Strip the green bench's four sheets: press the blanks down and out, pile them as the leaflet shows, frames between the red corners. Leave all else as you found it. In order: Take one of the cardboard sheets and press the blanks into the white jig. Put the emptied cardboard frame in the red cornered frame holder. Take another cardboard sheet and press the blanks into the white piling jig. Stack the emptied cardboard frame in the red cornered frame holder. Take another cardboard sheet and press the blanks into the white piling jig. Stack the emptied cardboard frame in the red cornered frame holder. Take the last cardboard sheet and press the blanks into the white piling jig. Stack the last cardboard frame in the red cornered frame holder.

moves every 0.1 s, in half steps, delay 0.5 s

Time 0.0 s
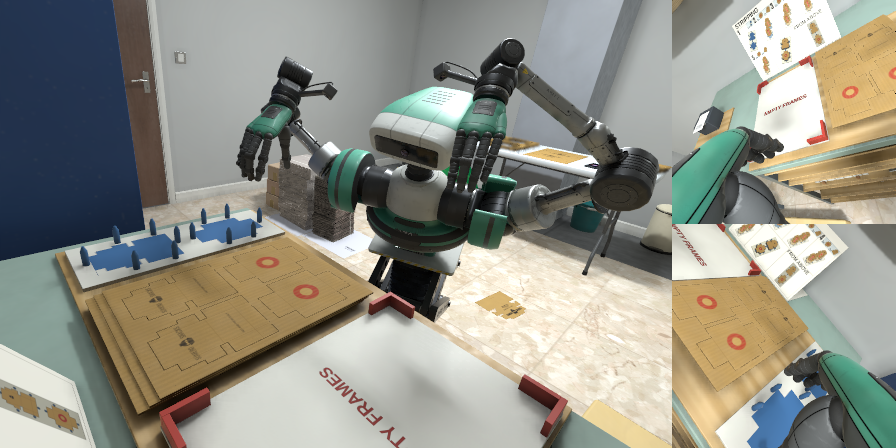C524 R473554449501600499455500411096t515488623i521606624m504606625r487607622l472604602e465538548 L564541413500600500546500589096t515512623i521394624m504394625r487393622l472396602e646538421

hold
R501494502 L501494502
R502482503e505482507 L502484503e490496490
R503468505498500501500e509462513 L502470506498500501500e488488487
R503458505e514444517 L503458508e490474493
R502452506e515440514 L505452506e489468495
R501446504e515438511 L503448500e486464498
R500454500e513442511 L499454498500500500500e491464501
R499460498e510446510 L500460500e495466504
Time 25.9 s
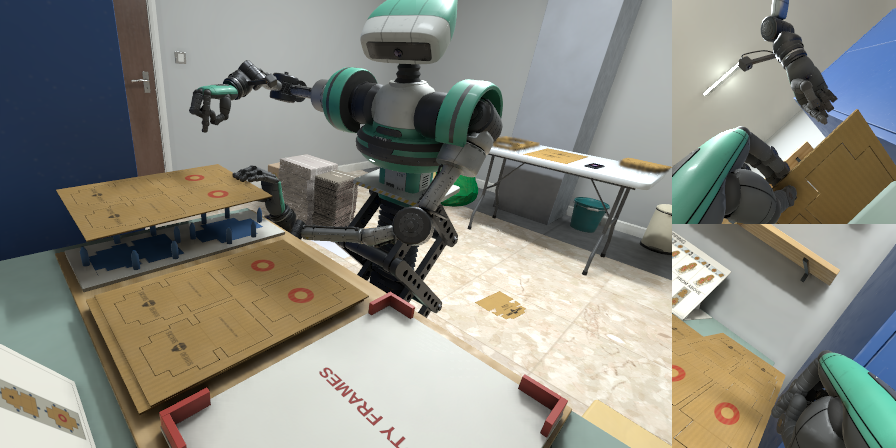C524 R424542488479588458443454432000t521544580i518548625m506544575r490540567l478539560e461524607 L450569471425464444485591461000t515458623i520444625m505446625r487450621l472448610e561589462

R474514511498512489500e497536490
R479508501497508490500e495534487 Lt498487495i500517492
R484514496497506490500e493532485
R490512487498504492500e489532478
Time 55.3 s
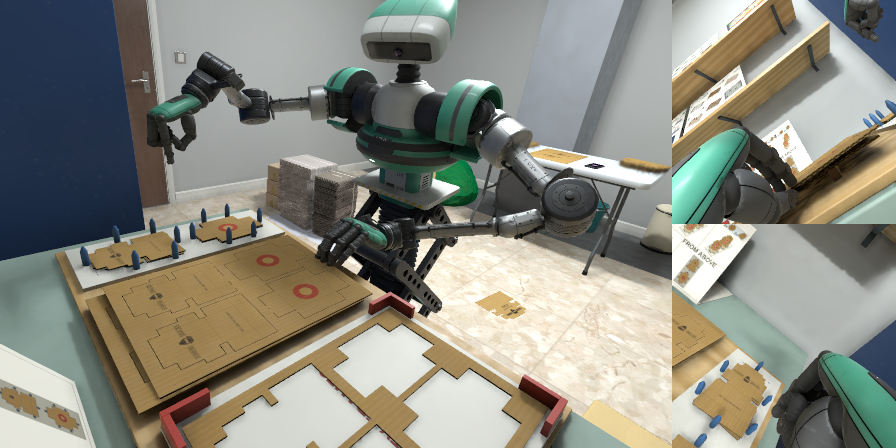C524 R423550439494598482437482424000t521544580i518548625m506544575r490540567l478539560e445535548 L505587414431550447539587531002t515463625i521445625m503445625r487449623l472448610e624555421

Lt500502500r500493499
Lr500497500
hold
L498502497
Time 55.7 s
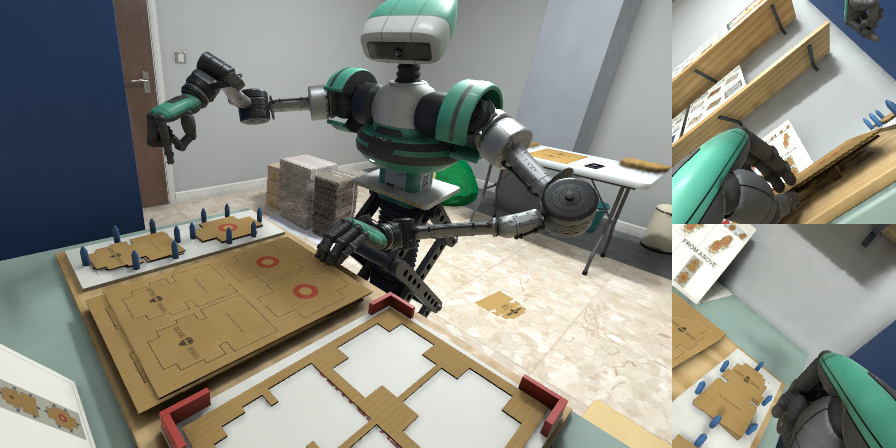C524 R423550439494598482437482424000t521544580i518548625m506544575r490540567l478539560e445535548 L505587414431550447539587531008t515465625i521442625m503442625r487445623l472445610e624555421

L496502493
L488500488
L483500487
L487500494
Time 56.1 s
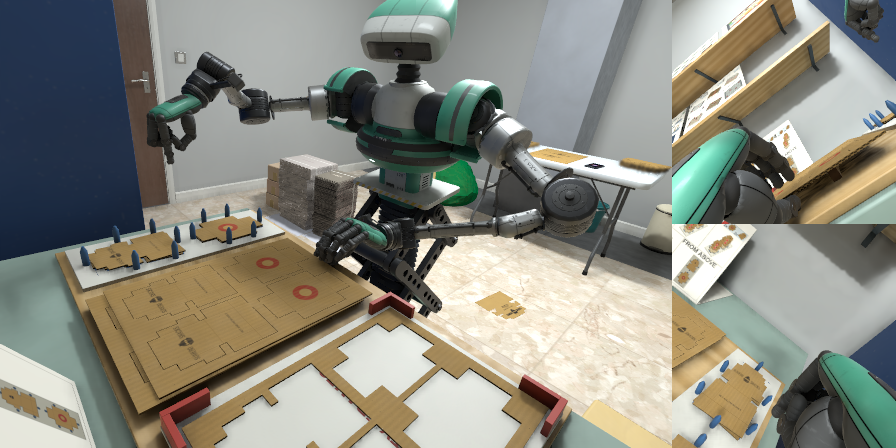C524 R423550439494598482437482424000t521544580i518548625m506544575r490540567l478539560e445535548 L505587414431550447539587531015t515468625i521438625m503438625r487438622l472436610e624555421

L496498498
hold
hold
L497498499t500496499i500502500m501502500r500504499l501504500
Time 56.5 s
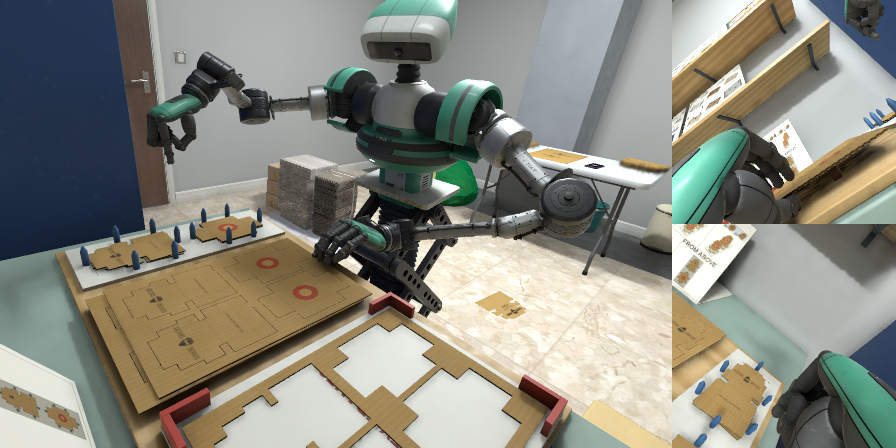C524 R423550439494598482437482424000t521544580i518548625m506544575r490540567l478539560e445535548 L504588412431550447539587531015t515468625i521438625m503438625r487438622l472435610e623555421

L495496499t500493499i500504500m501505500r500506499l501506500
Lt500494500i500504500r500506500l500506500
Li500504500m500505500r500505500l500506499
L500498500t500496500i500504500m500505500r500505500l500506499
Lt500501500i500505500m500505500r500505500
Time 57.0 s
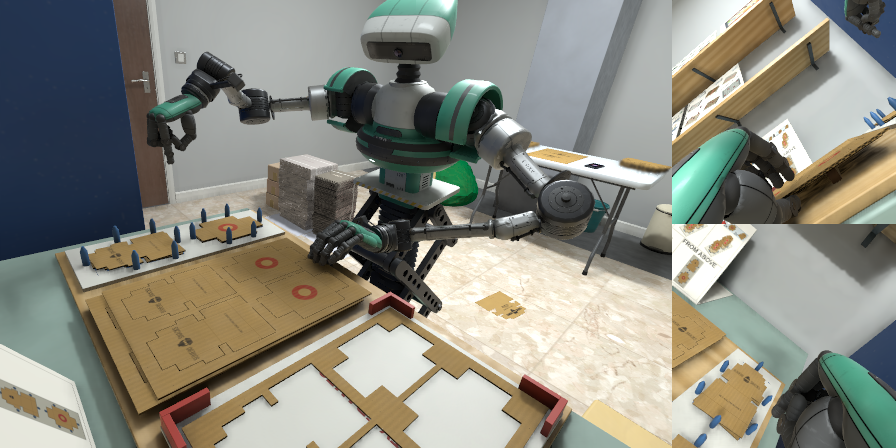C524 R423550439494598482437482424000t521544580i518548625m506544575r490540567l478539560e445535548 L502588411431550447539587531015t515468625i521438625m503438625r487438622l472435610e622556420

L500496500495502503500i500505500m500499500r500501500
L501496502491502505500t501491498i500502499m500501499r501501499l500502500
L504496502486502508500t502481494i500504498m500503498r501503499
L505492504482504513500t502475490i499509495m500506497
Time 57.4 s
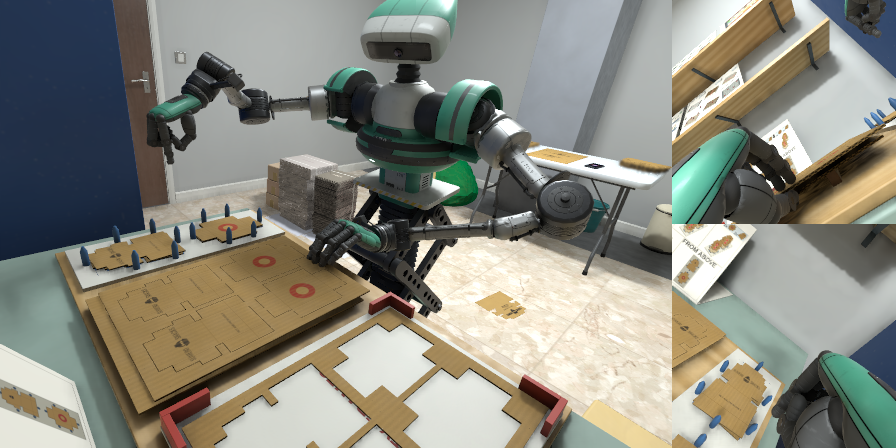C524 R423550439494598482437482424000t521544580i518548625m506544575r490540567l478539560e445535548 L502587411431550447539587531005t515463625i521443625m504443626r487445622l472444609e622556420

L505490504479504515500i499512495m500507497r500503498
L505486504478502518500i499513495m500507497r500504498
L506478506475502520500
L507472508471502522500r501503499
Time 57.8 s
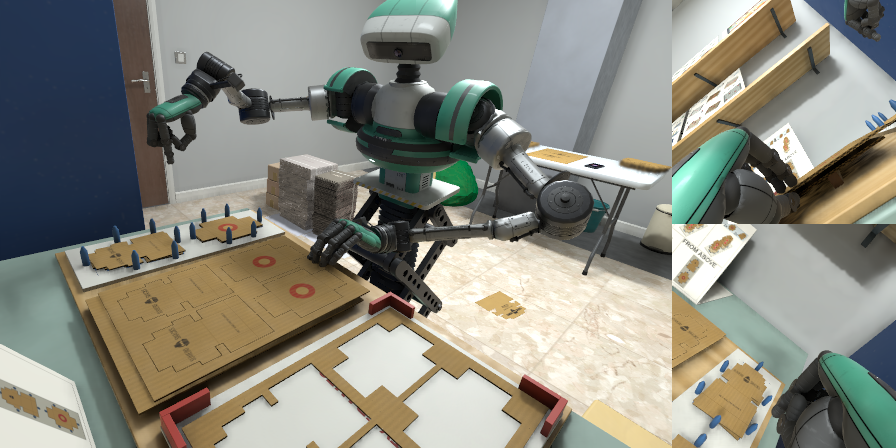C524 R423550439494598482437482424000t521544580i518548625m506544575r490540567l478539560e445535548 L502587411430547446538588528004t515464625i521446626m504444625r487447622l472447609e622557420

L507472508472502524500r501503499
L506472506472500524500
L504472507472500524500
L501472506471500525500t501483493i499514494e476512496
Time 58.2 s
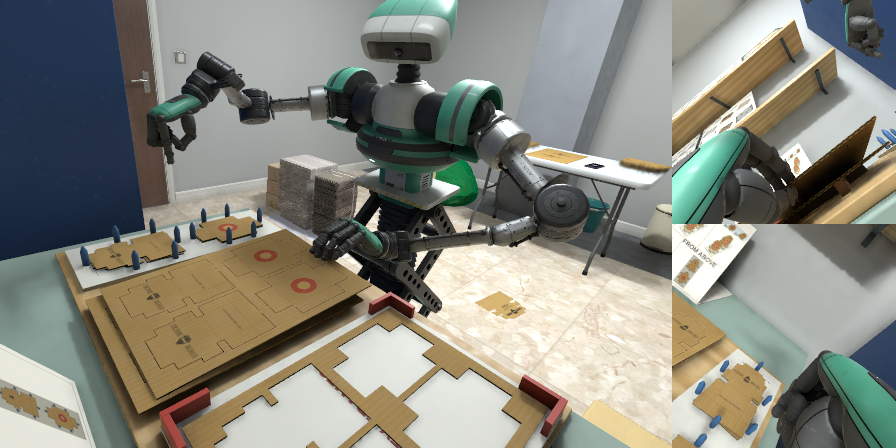C524 R423550439494598482437482424000t521544580i518548625m506544575r490540567l478539560e445535548 L502584412425530442528595513000t516459624i521445625m504446625r487448621l472448609e621559421

L501474509471500525500
L497476511471500522500
R500498500499500498500 L495480515478500518500t500484493i500516493m501506497
L492486519485498514500
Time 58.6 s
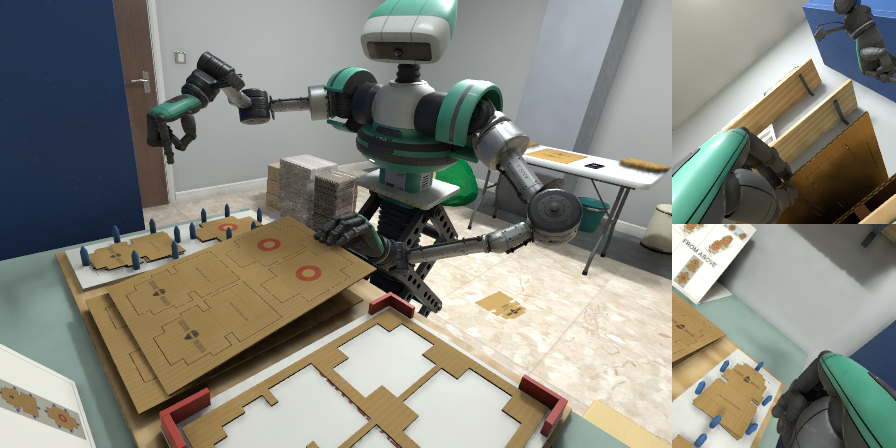C524 R423550439494598482437482424000t521544580i518548625m506544575r490540567l478539560e445535548 L504576413421501439510599490000t516457623i521444626m504446625r488449621l472448609e618562422

R499500498 L484490528491498508500
R496500493 L474494539494500506500
R495500487 L463496555t499485494i501517493r500503499
R492500484 L454498567497500502500e453530514
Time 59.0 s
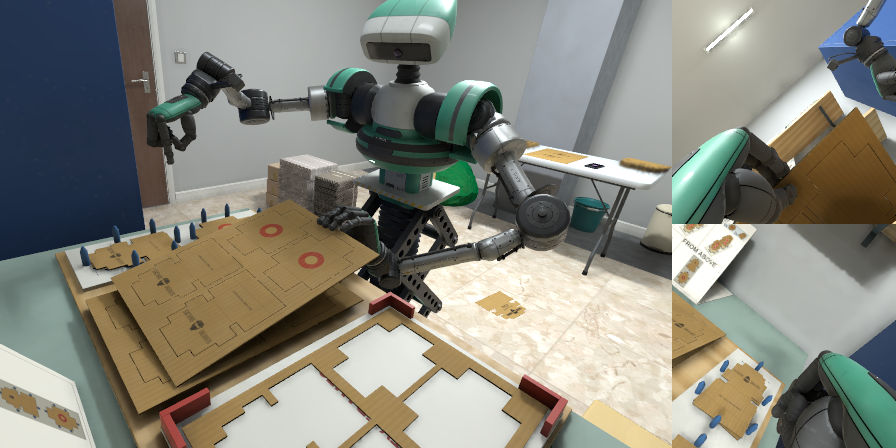C524 R423550439494598482437482424000t521544580i518548625m506544575r490540567l478539560e445536548 L504571415423478441495596471000t516456623i519443626m504446625r488449621l472448609e614565422

R491500482 L444498578e443532518
R489500478 L437498582498500501500e437538526
R487502475 L435500586498500501500e432540534
R488502472 L433498587t498485494r501504498e428536539
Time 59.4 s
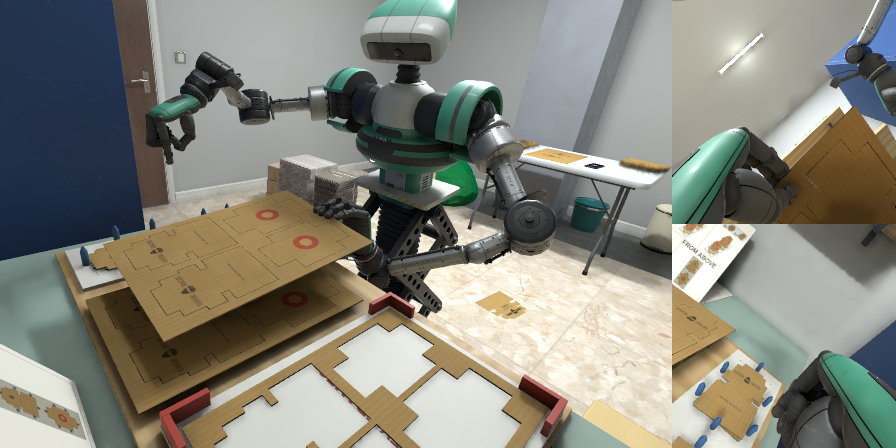C524 R422550438495598482437483424000t521544580i518548625m506544575r490540567l478539560e445536546 L500568423425467442488592463000t516456623i519443626m504446625r488449621l472448609e607571424

R485500472 L433498587e426532544
R484500470 L432498585498502501500e427528549
R485500467 L435500579e429522549
R485502467 L439500569e436514548
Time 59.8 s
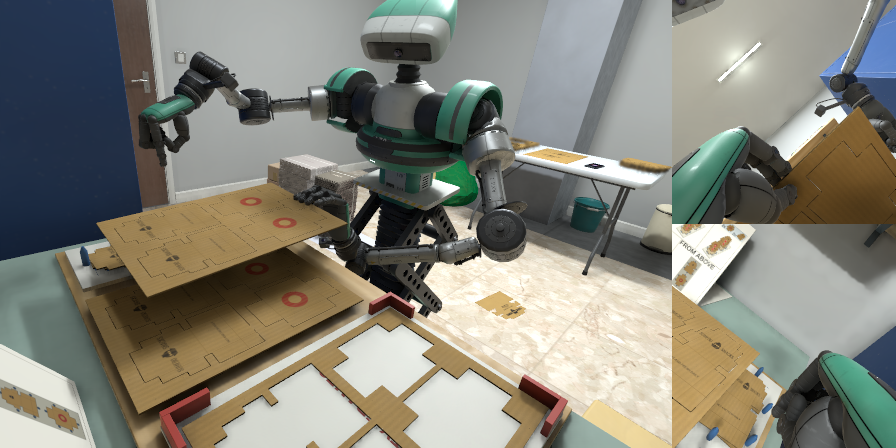C524 R420551434495598482437483424000t521544580i518548625m506544575r490540567l478539560e446535542 L487567439426465442487592462000t516457623i522443626m504446625r487449622l472448609e593579429

R486500469 L442500563e437508547
R487500471 L442500558e438504549
R487500471 L445502545e445500545
R486500473 L453502531t497486494e454498537
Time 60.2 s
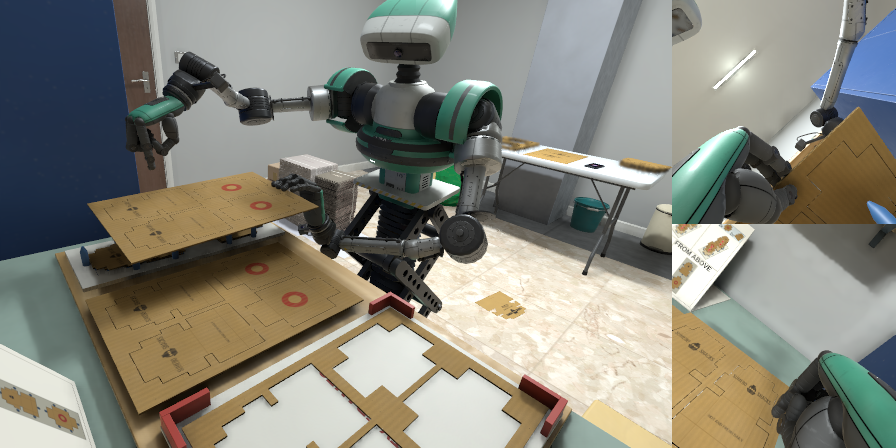C524 R418551428495598482437483424000t521544580i518548625m506544575r490540567l478539560e447534536 L475567456426464443486591461000t516457623i522443626m504446625r488449621l472448609e581584437

R488498477 L462504511502500499500e468496524
R492500479 L472506496e478494513
R494500483 L477506488501500497500
R495498487 L481504488501500497500
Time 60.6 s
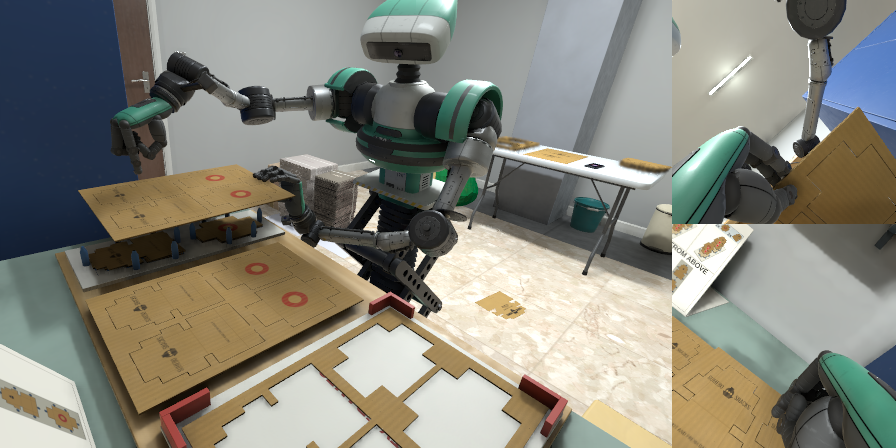C524 R415552421495598482437483424000t521544580i518548625m506544575r490540567l478539560e450532529 L461567470426464443486591461000t516457623i522443626m504446625r488449621l472448609e567586448

L490502495
R499498498
L500500500
hold
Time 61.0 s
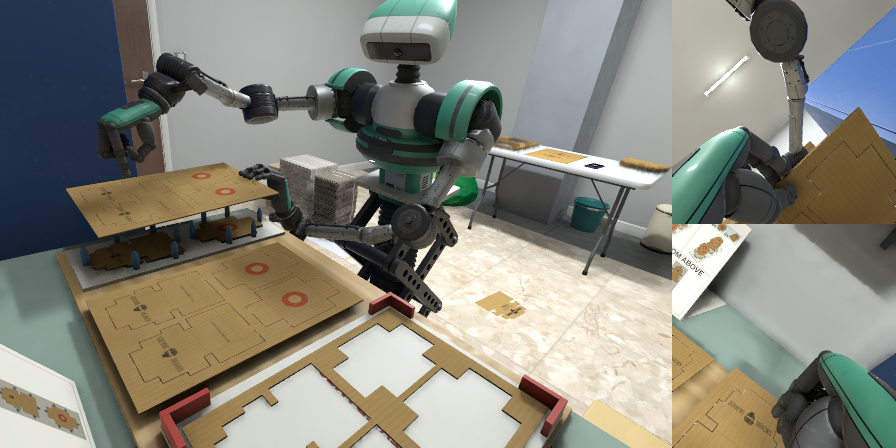C524 R412552416495598482437483424000t521544580i518548625m506544575r490540567l478539560e453530523 L453568473426464443486591462000t516457623i522443626m504446625r488449621l472448609e559585454

R500502500 L500500500501500502500t496487495
R500510500 L498504497505500504500
R501518502 L493510492506500506500t496488496i498516493
R501526502 L492514491508502509500m500505497
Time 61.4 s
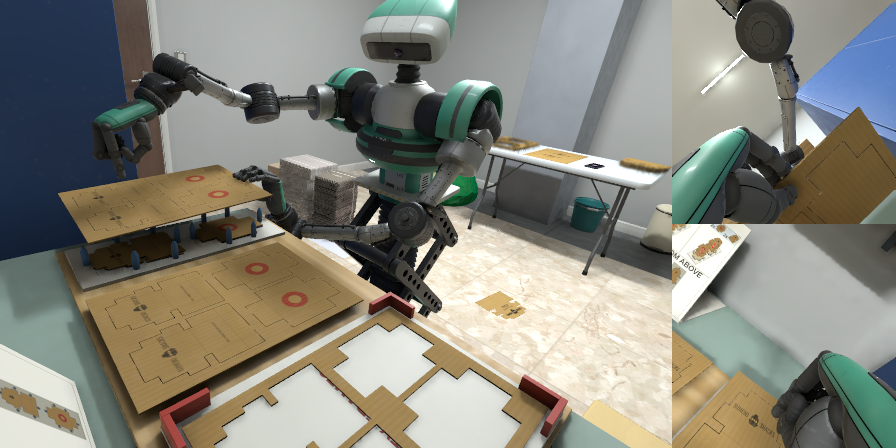C524 R411552414495598482437483424000t521544580i518548625m506544575r490540567l478539560e455529520 L450569472426466443487592462000t516457623i522444626m504447625r488449621l472448609e557584455

R498532501 L493516488508502509500t497488495e474490518
R500536500501500502500 L495516491507500508500t497489495e477488512
R500536500 L498514497507500503500e486494508
R500540500 L500516500511500491500e505504501
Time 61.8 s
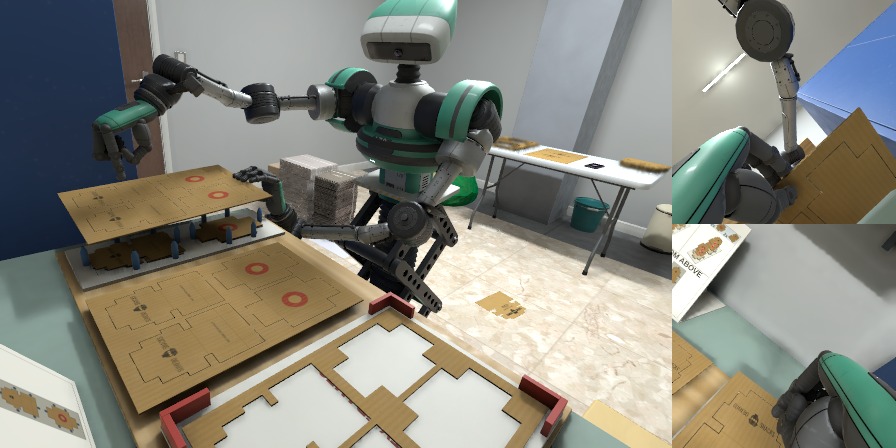C524 R411553414495598482437483424000t521544580i518548625m506544575r490540567l478539560e455530520 L450570471426466442486592463000t516457623i522444626m504447625r488449621l472448609e557584456

R500538500 L500514500517500482500e521510492
R503532501 L502514499521498476500e526512485
R503528501 L503514501522498475500e530514484
R500522500 L501510502524500474500i499513494e531514489
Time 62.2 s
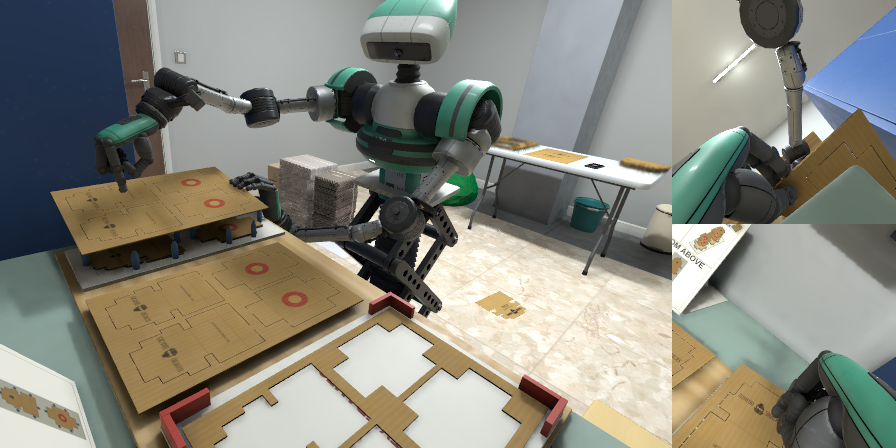C524 R411560414495598482437483424000t521544580i518548625m506544575r490540567l478539560e454533521 L448573469428464441480593469000t516458623i521444626m504447625r488449621l472448609e552583459

R500522500 L501508502524500474500
R500520500 L501506502521500476500
R500518500 L501506502516502481500
L501504502510502489500
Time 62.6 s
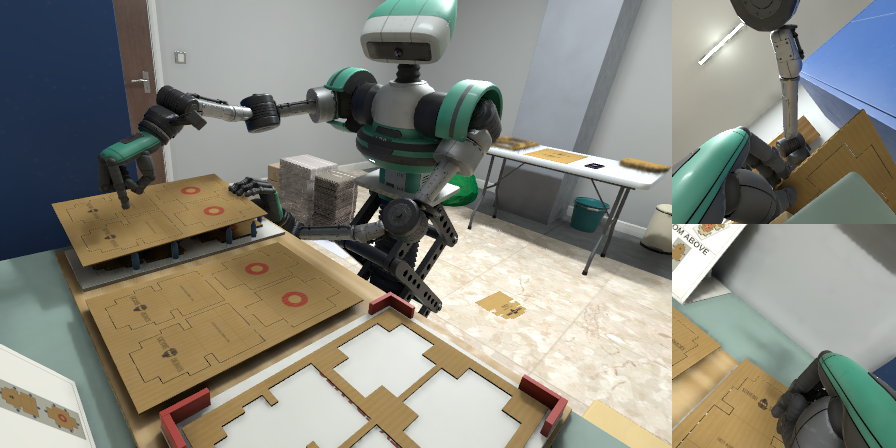C524 R411568414494598483437483424000t521544580i518548625m506544575r490540567l478539560e454537522 L448577469425480437491597480000t515458623i521445625m504447625r488450621l472448609e555584458

Lt498486495i499511495m500503498
hold
hold
R503506501498502501500 L502496499500500500500
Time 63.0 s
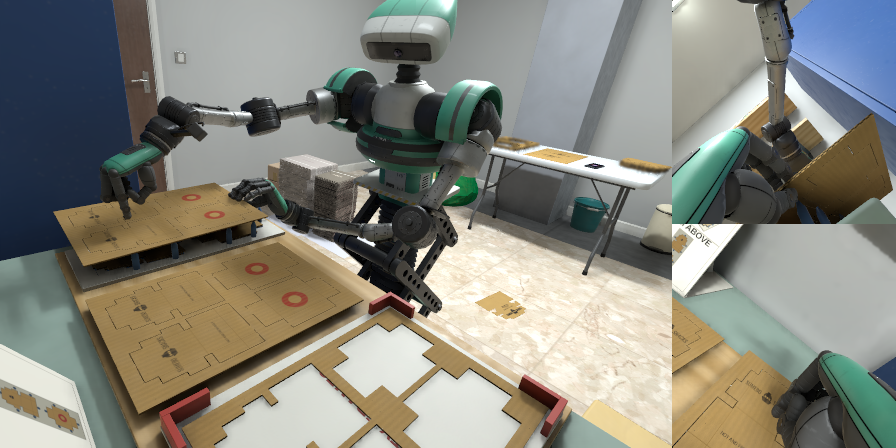C524 R411573414494598482437483424000t521544580i518548625m506544575r490540567l478539560e455539523 L448580469423505436510599497000t515460624i521446625m504447624r488450621l472448609e561587457

R503514501
R500520500 L500496500502502499500
R500520500
R500526500
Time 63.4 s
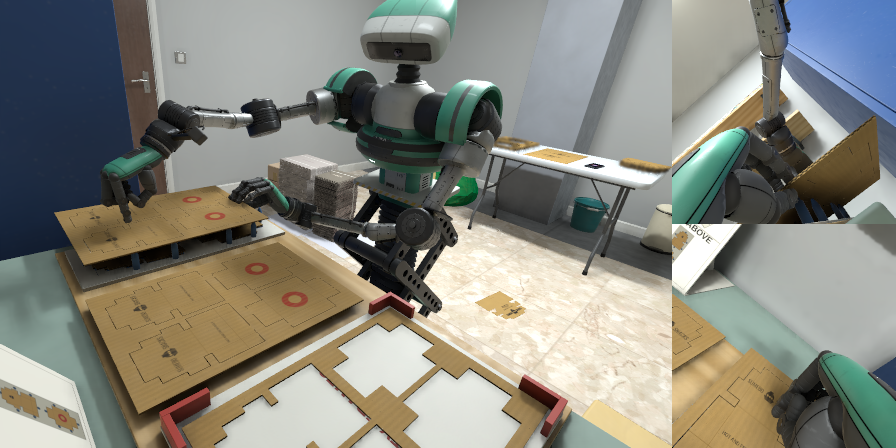C524 R411574414494598482437483424000t521544580i518548625m506544575r490540567l478539560e455540523 L448581469423512437515599501000t515460624i521447624m504447624r488450621l472448609e563588457

R500530500
R500532500
R501530502
R503508501
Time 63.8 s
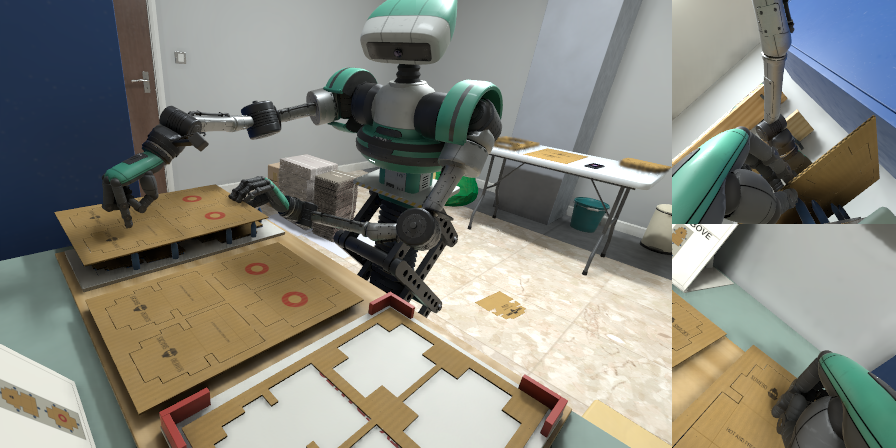C524 R411578414494598482436482425000t521544580i518548625m506544575r490540567l478539560e455542523 L448580469423513438515599501000t515460624i521447624m504447624r488450621l472448609e563588456

R504484502
R506456506
R511440510e485476514
R521454520e481484527 L504498502
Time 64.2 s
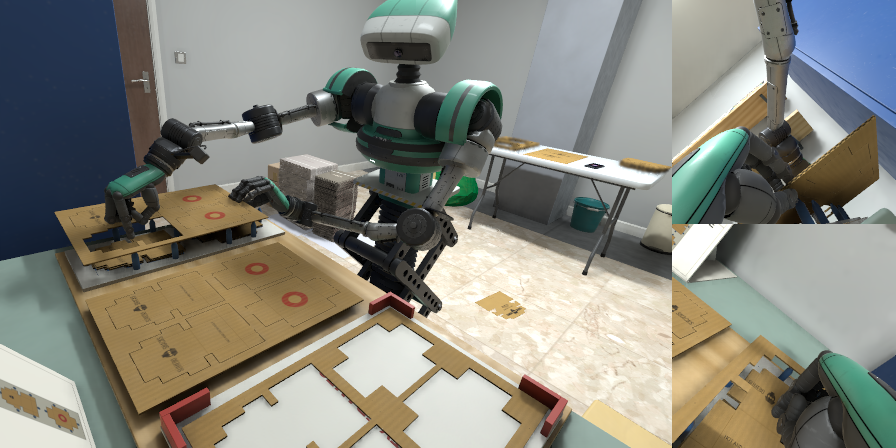C524 R411584414494598482436482425000t521544580i518548625m506544575r490540567l478539560e456544523 L448580469423513438515599501000t515460624i521447624m504447624r488450621l472448609e563588456

R535480531e480502540 L509498507
R555496549e476516561 L515500514
R574504565502498499500e475520575 L519500519
R582504574 L519498519
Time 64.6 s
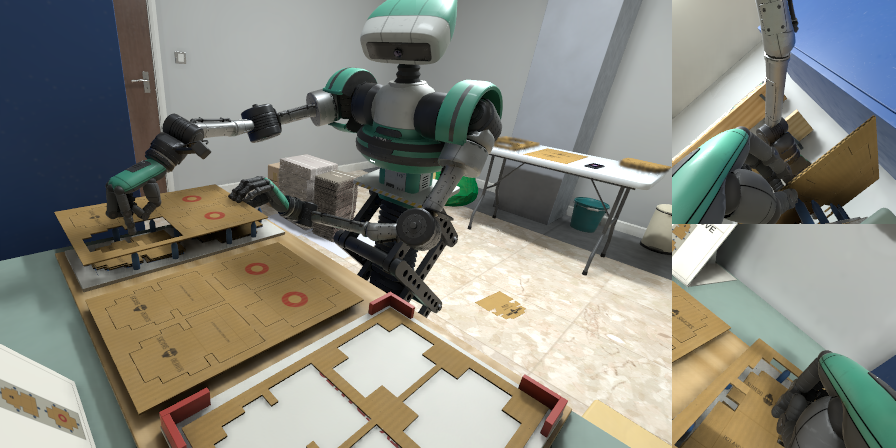C524 R412579415494598482436482425000t521544580i518548625m506544575r490540567l478539560e455543524 L448580469423513438515599501000t515460624i521447624m504447624r488450621l472448609e563588456

R586504577 L518498517t499485495m501502500
R588504576 L514500512
R583506572 L510500508
R568508559e496502547
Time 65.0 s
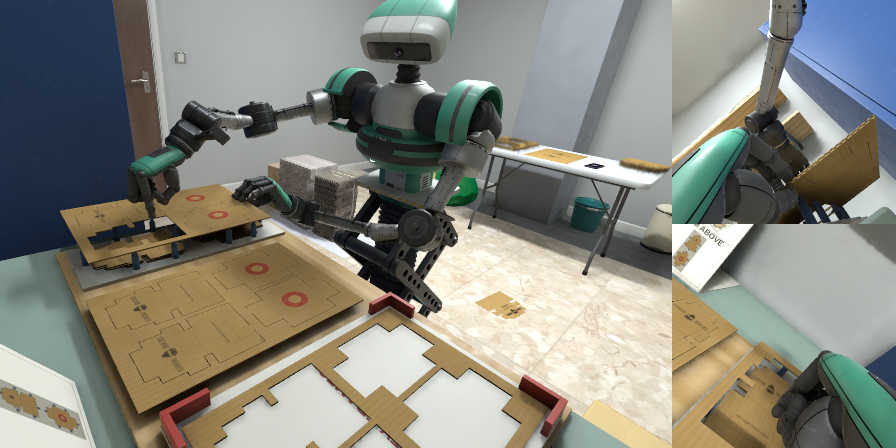C524 R421574423493598481436481425000t521544580i518548625m506544575r490540567l478539560e450543533 L450580471423513438515599501000t515460624i521447624m504447624r488450621l472448609e564589456

R551510546
R531520528
R517532513
R507538503
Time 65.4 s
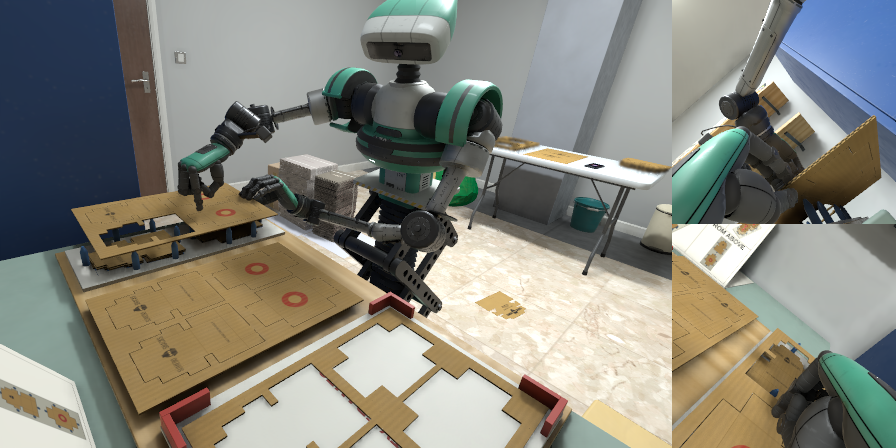C524 R441575441492598481437480425000t521544580i518548625m506544575r490540567l478539560e447548553 L454580474423513438515599501000t515460624i521446625m505447625r488450621l472448609e567590457

R503540501
R500530500
hold
R500474500
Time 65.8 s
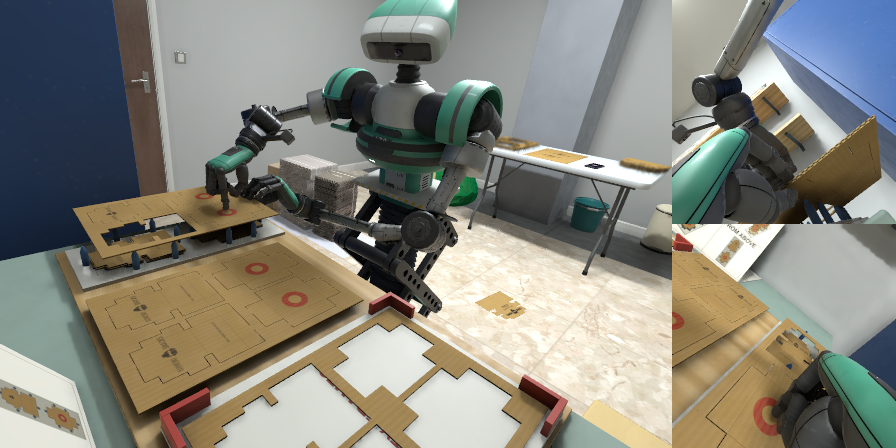C524 R448578448493598481437481425000t521544580i518548625m506544575r490540567l478539560e447548558 L454580474423513438515599501000t515460624i521446625m505447625r488450621l472448609e567590457

R500436500 L500498500498500501500
R500414500e488464488 L503492501492500507500
R499412498 L503486501488500514500
R491420493 L503480501482500520500
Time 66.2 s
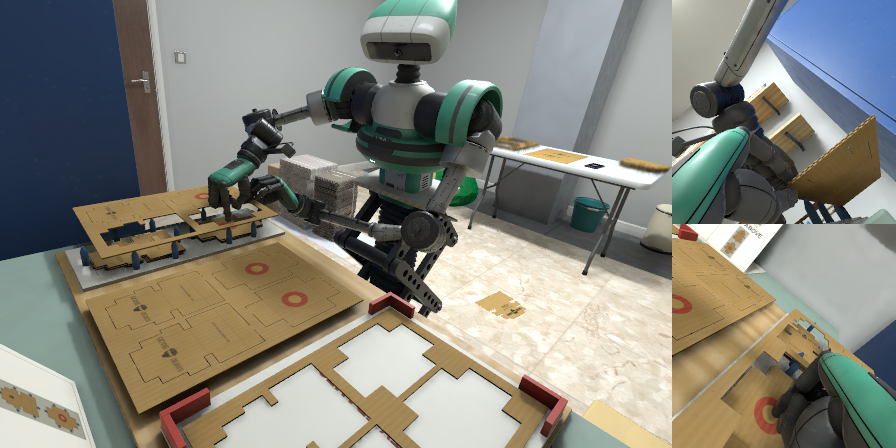C524 R449585448493598482437482425000t521544580i518548625m506544575r490540567l478539560e448551559 L454580474423513438515599501000t515460624i521447624m505447625r488450621l472448609e567590457

R486434488 L502474503476500526500e473482490
R484448484 L502474503475500529500
R479460480 L503472501475500529500
R471476475 L506478499478500522500
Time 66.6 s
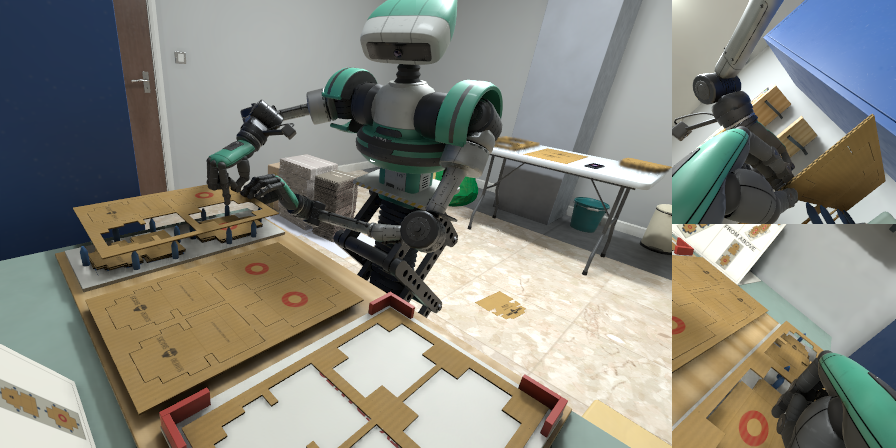C524 R449572448493598481437481425000t521544580i518548625m506544575r490540567l478539560e446547558 L454579474422508437512599498000t515460624i521447624m505447625r488450621l472448609e566590457

R464490468 L511480496483500518500m500503498r501504498
R455500460 L529486475488500512500
R445500451 L549490454492500510500e536494448
R441500444 L559494443e548494441
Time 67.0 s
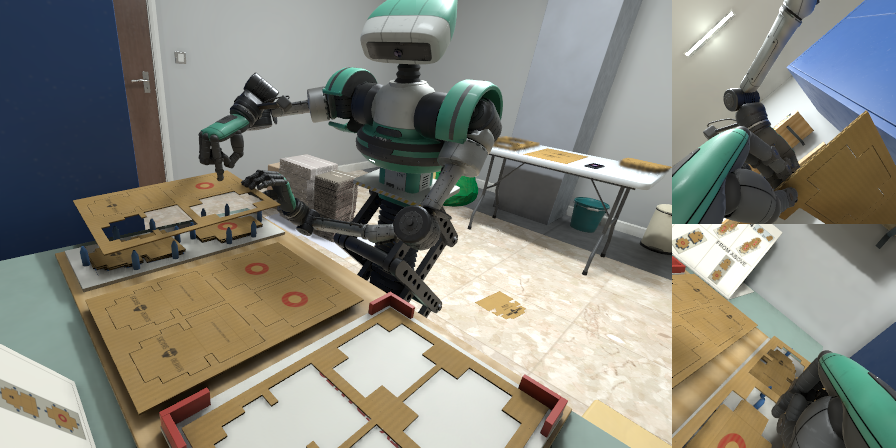C524 R446558445493598482437482425000t521544580i518548625m506544575r490540567l478539560e445541554 L455573475423483438493598481000t515459624i521446625m505447625r488450621l472448609e561587455

R436500440 L556496441497500502500e553492445
R434500441 L547498439495500499500e553488449
R434498444 L538498440493500497500e548484452
R439500448 L522500447495498496500e534484463
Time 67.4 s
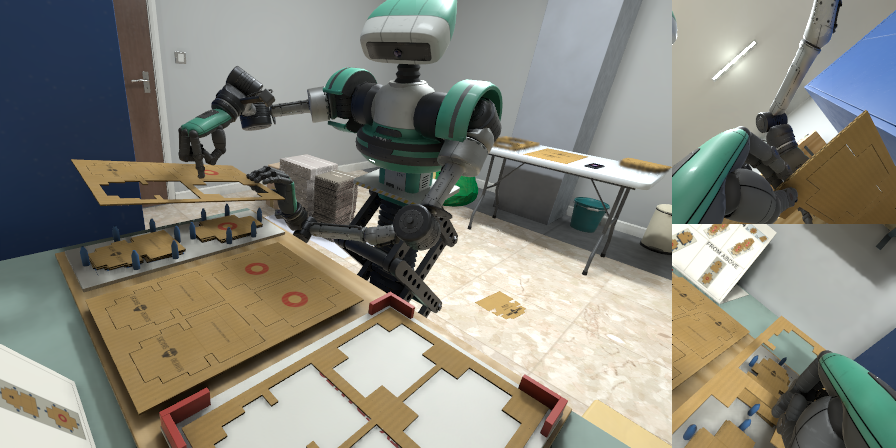C524 R437557438494598482437483424000t521544580i518548625m506544575r490540567l478539560e446540547 L459569472426467441482594470000t515459624i521446625m505447625r488450621l472448609e561585452

R446500453 L503500454495498496500
R456498461497502502500 L485502460495500496500
R466498471 L479506466497500495500
R479498485 L486504480
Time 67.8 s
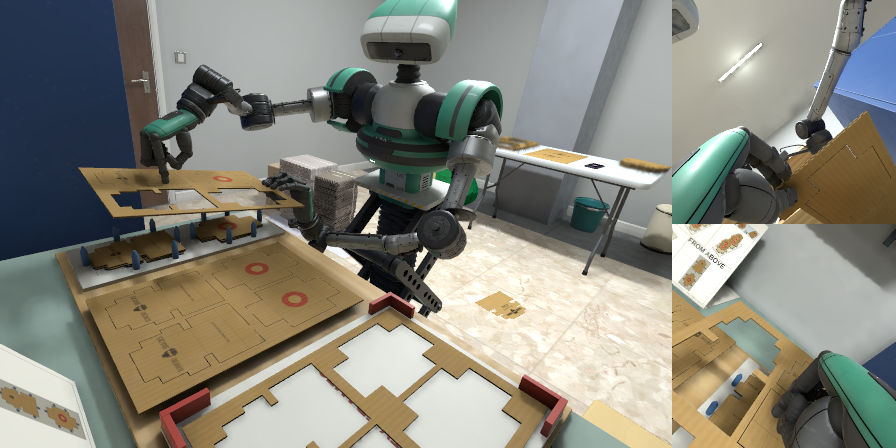C524 R422557424495598483437483424000t521544580i518548625m506544575r490540567l478539560e449537533 L471568457426465443482593467000t515459624i521446625m505447625r488450621l472448609e575582437

L494500494
hold
hold
R500508500 L500504500505498497500
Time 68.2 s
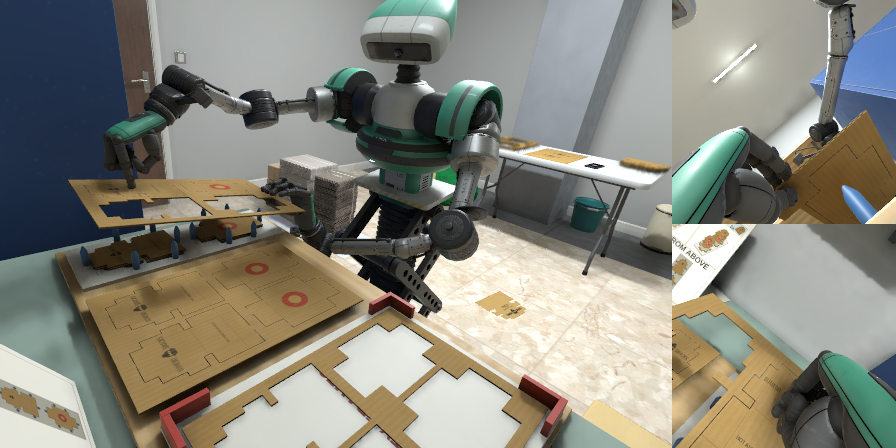C524 R412557415495598482437483425000t521544580i518548625m506544575r490540567l478539560e454533522 L469569448425466443486592464000t515459624i521446625m505447625r488450621l472448609e576580434

R502516499 L500508500510498494500
R500524500 L500512500514498492500
R500526500 L501514497517498490500
R500530500 L502514499516498488500
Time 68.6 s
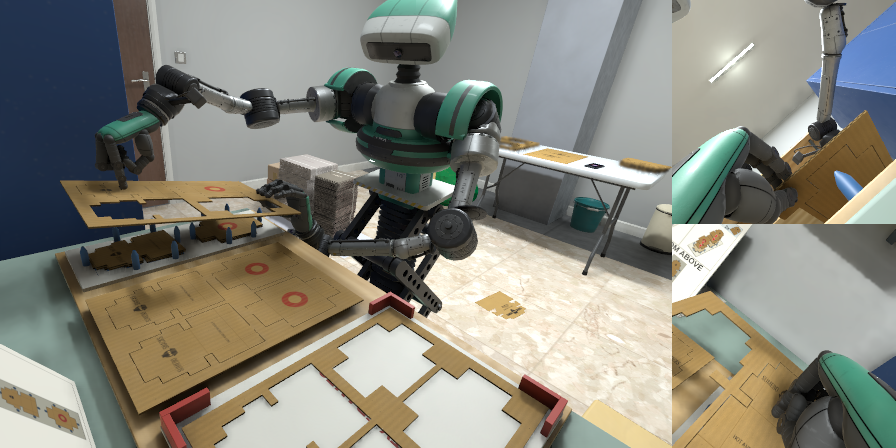C524 R411557414494598482437482425000t521544580i518548625m506544575r490540567l478539560e454533522 L469569448425466443486592464000t515459624i521446625m505447625r488450621l472448609e576580434

R500532500 L501514502515498486500
R500532500e501506502 L501516502517498482500e513502499
R500530500503500501500 L500518500518500480500
R500528500 L500518500518500480500
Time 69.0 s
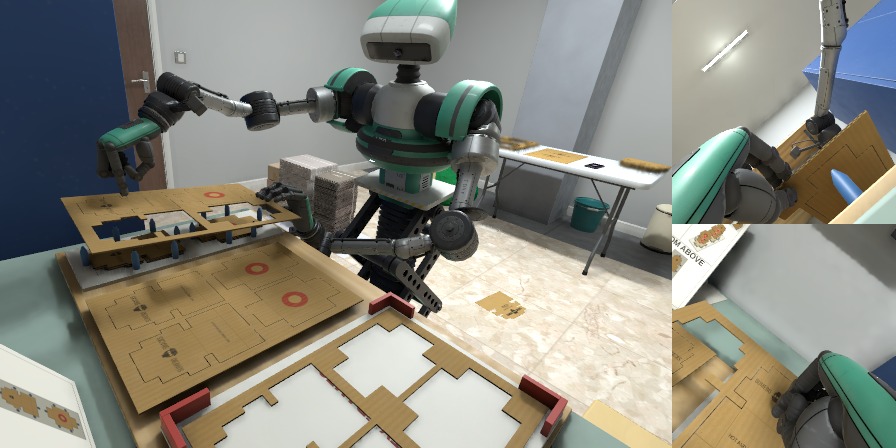C524 R411561414494598482437482425000t521544580i518548625m506544575r490540567l478539560e454535522 L468572447424475440491595471000t515459624i521446625m505447625r488450621l472448609e577581435

R502526499 L503518501516500481500
R500520500 L501514502514500485500
R500516500 L500510500512500488500
L500506500508500493500
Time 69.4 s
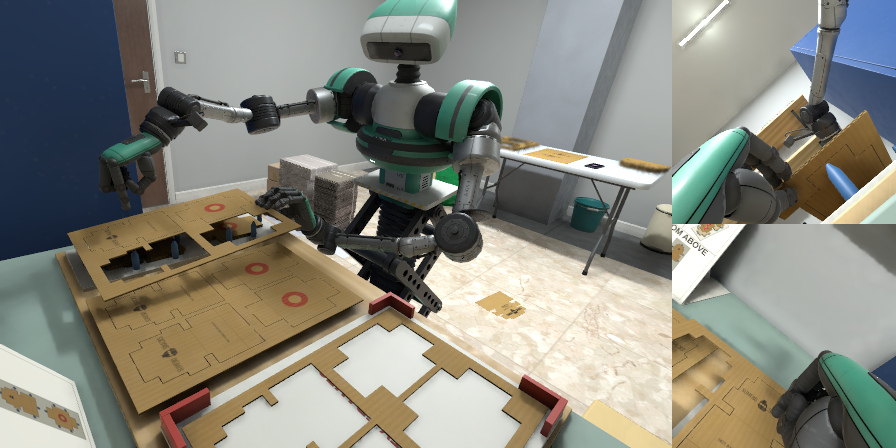C524 R411568414494598482437482425000t521544580i518548625m506544575r490540567l478539560e454537523 L468576447423492437503599484000t515459624i521446625m505447625r488450621l472448609e580582435

R500502500
hold
Lt500486494m500502499
R501500502
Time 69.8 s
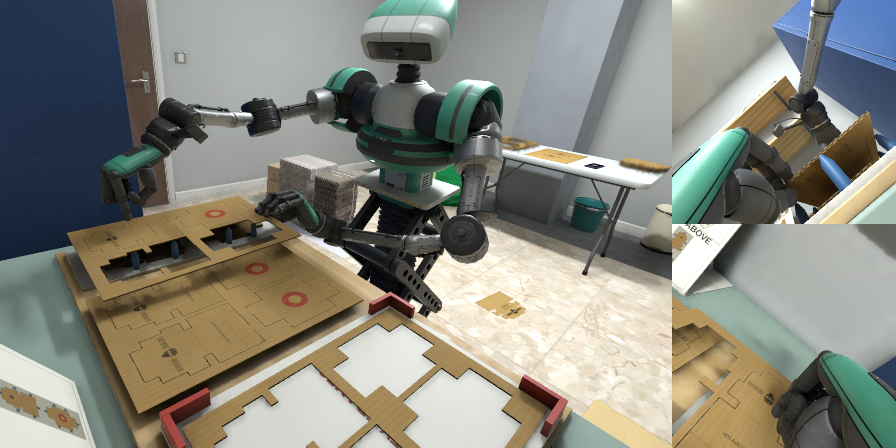C524 R411574414494598483437483425000t521544580i518548625m506544575r490540567l478539560e455539522 L468580447423511437517598496000t515460624i521446625m505447624r488451621l472448609e584583436

R501506502 L500498500499500498500
R500512500499500498500
R500516500 L500498500497500499500
R500520500497498499500
R500524500
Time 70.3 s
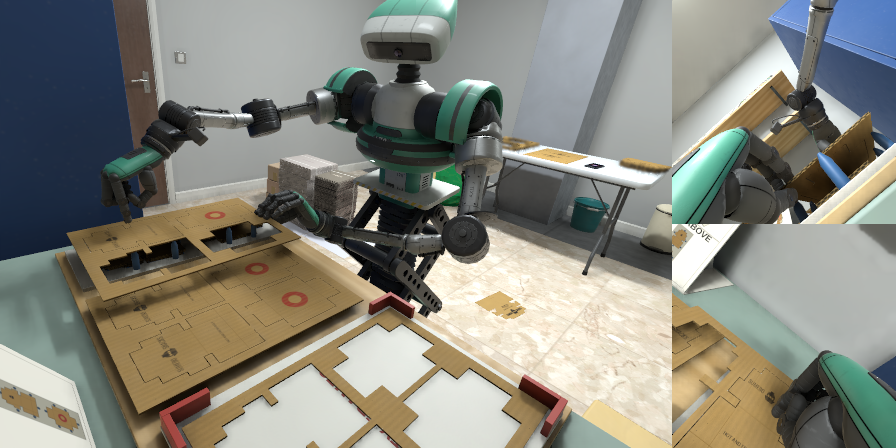C524 R411574414494598483437483425000t521544580i518548625m506544575r490540567l478539560e455540522 L468581447423512437518598497000t515460624i521446625m505447624r488451621l472448609e584583436

R500526500500500500500 L500500500
R503530501
R503530501
R500514500
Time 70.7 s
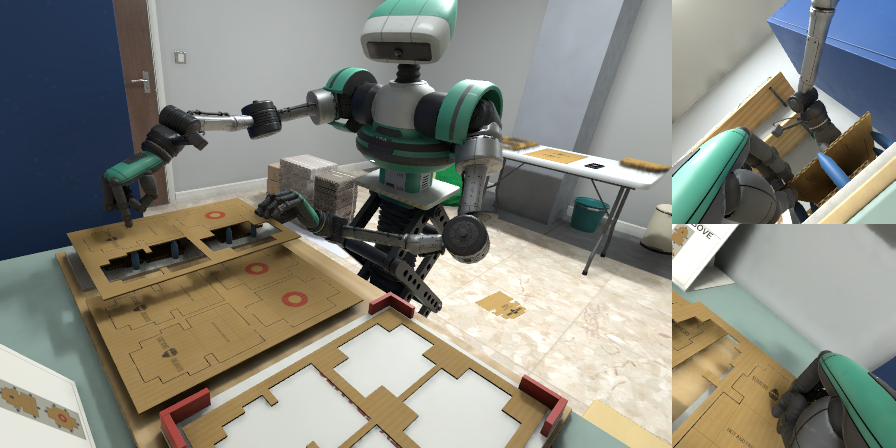C524 R411577414494598482437483425000t521544580i518548625m506544575r490540567l478539560e455541522 L468581447423512437519598496000t515460624i521446624m505447624r488451621l472448609e585583435

R501496502
R505468504
R508444509
R514448512 L501498502
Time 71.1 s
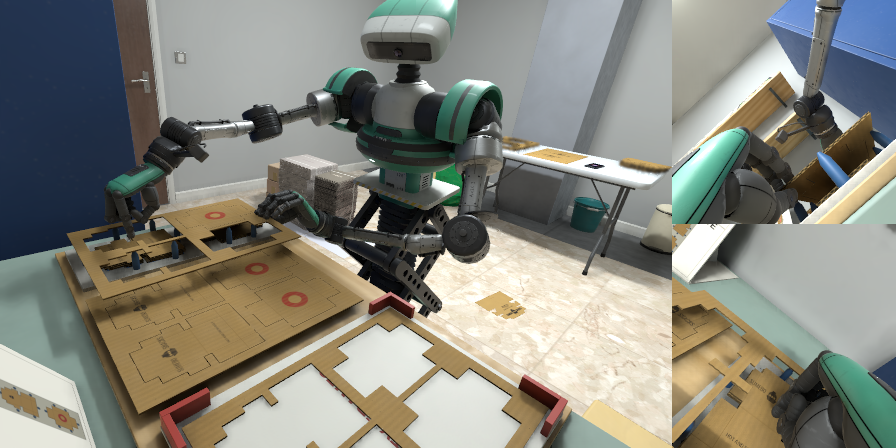C524 R411583414495598482437483424000t521544580i518548625m506544575r490540567l478539560e456543523 L468581447423512437519598496000t515460624i521446624m505447624r488451621l472448609e585583435

R522468522 L502498503
R544490539e475506552 L511500510
R563500558 L516500516
R578502572 L520500518
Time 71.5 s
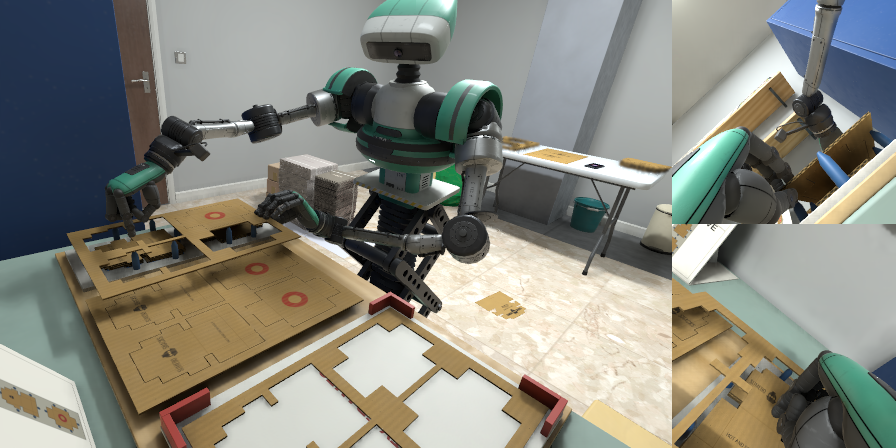C524 R412580415494598482437482425000t521544580i518548625m506544575r490540567l478539560e455544523 L468581447423512437519598496000t515460624i521446624m505447624r488451621l472448609e585583435

R586504577 L520498518
R588504576 L516500516
R584506573e491506566 L512500512
R575506567 L508500505
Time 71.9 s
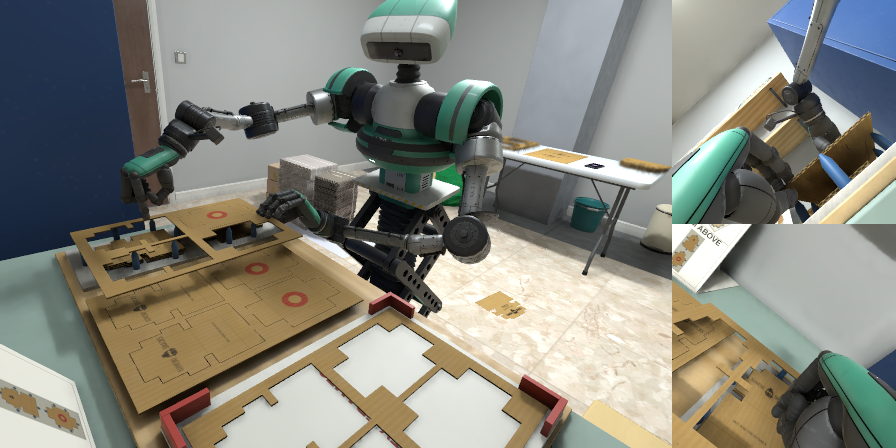C524 R419574421494598481437482425000t521544580i518548625m506544575r490540567l478539560e451543531 L470581448423512437519598496000t515460624i521446624m505447624r488451621l472448609e585583436

R565508557502498496500
R544518539
R524526521
R511532507
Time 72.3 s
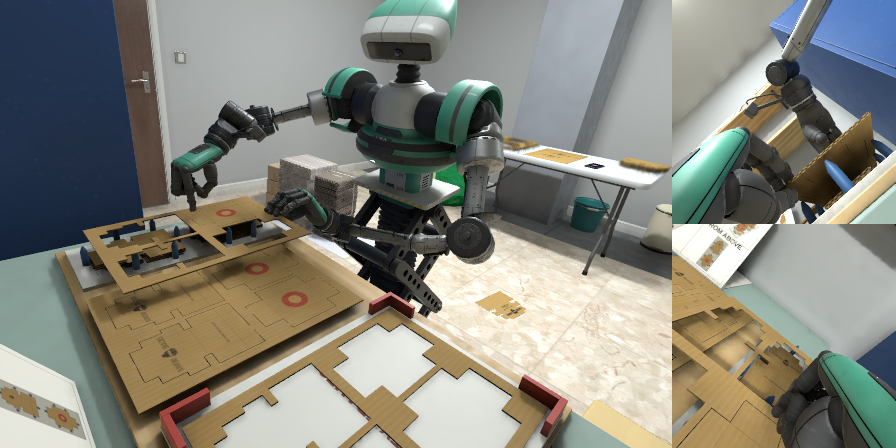C524 R436574437493598481437481425000t521544580i518548625m506544575r490540567l478539560e447547548 L473581452423512437519598496000t515460624i521446624m505447624r488451621l472448609e588584436

R504534502
R501534502 Lt501484495i499510496m500501500r500502499
R498524501
R500504500
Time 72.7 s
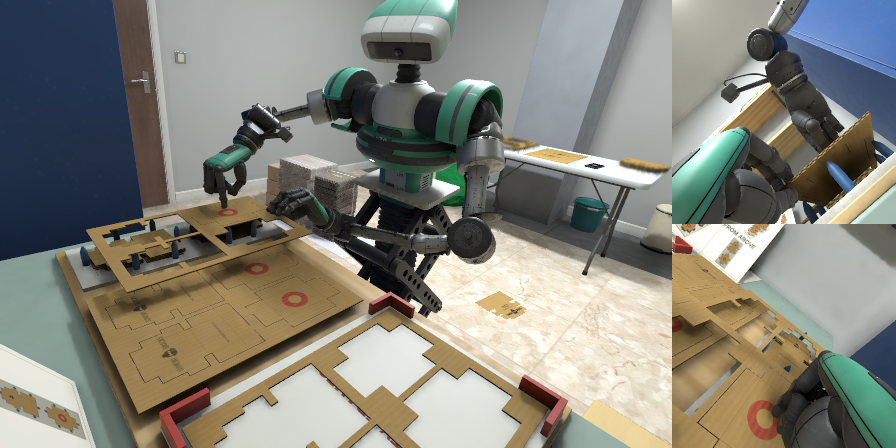C524 R448577447494598481437482425000t521544580i518548625m506544575r490540567l478539560e447549558 L474581452423512437519598496000t515460624i521446624m505447624r488451621l472448609e588584436

R500478500 Lm500502499
R500440500 L500498500
R500418500e488466488 L501496502498502501500
R501440502
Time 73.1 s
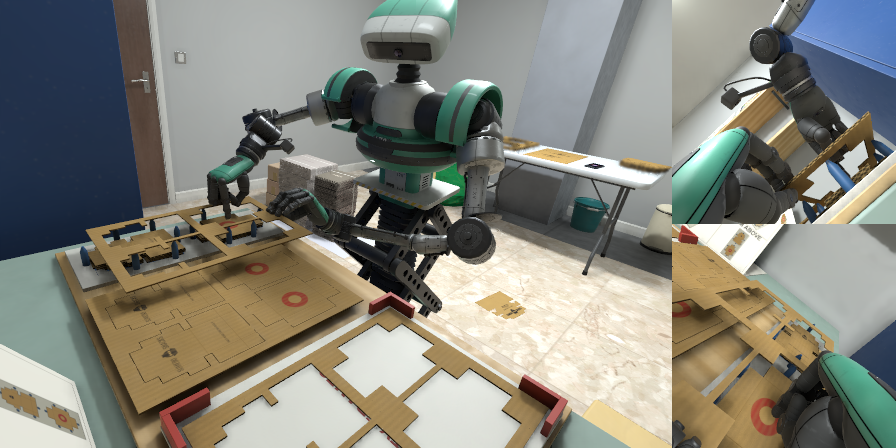C524 R448584448495598482437482424000t521544580i518548625m506544575r490540567l478539560e448552560 L474581452423512437519598496000t515460624i520446625m505447625r488451621l472448609e588584436

hold
R500498500
hold
R499494498 L500496500499500503500
